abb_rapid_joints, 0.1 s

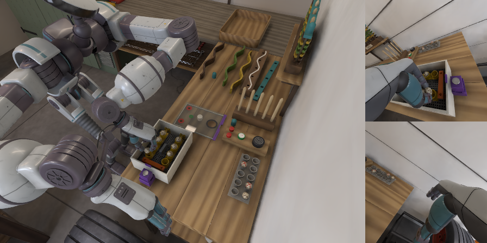R joints 134 74 -83 100 -100 75 -154, 750 -484 284, -1 0 -100, 100 0 -1, 119, tips 21 -14 152, 30 130 154, 6 130 155. L joints 133 -2 -99 108 71 -105 137, 569 -228 106, 1 -2 -100, -88 -48 0, 8, tips 21 -38 153, 24 -76 155, 9 -55 81. Torso joints 352. Base. Camera 930 -586 880, -29 56 -78, 90 44 -2
T_ROB_R: MoveAbsJ [134.0,74.4,-82.6,100.1,-99.9,74.6,-153.6], vmax, fine, tool0;
T_ROB_R: g_MoveTo 119.0;
T_ROB_R: Set_thumb [21.3,-13.6,151.9];
T_ROB_R: Set_index [29.9,129.6,153.6];
T_ROB_R: Set_middle [5.8,130.3,154.5];
T_ROB_L: MoveAbsJ [133.1,-1.7,-99.1,108.1,71.4,-104.5,137.0], vmax, fine, tool0;
T_ROB_L: g_MoveTo 7.6;
T_ROB_L: Set_thumb [21.4,-37.7,153.1];
T_ROB_L: Set_index [23.7,-76.2,155.3];
T_ROB_L: Set_middle [9.1,-55.2,80.9];
Set_torso [351.9];
Set_base [0.0,0.0,0.0];

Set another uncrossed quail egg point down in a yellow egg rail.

T_ROB_R: MoveAbsJ [132.5,74.4,-80.9,100.2,-100.3,74.9,-153.6], vmax, fine, tool0;
T_ROB_R: Set_thumb [21.2,-13.5,151.9];
T_ROB_R: Set_index [30.0,129.5,153.6];
T_ROB_R: Set_middle [5.7,130.2,154.5];
T_ROB_L: MoveAbsJ [130.8,-1.7,-98.5,107.7,69.5,-105.9,136.4], vmax, fine, tool0;
T_ROB_L: g_MoveTo 0.0;
T_ROB_L: Set_thumb [22.3,-43.5,151.7];
T_ROB_L: Set_index [24.5,-70.3,153.8];
T_ROB_L: Set_middle [9.1,-55.2,80.8];
Set_base [-0.1,-0.1,0.0];
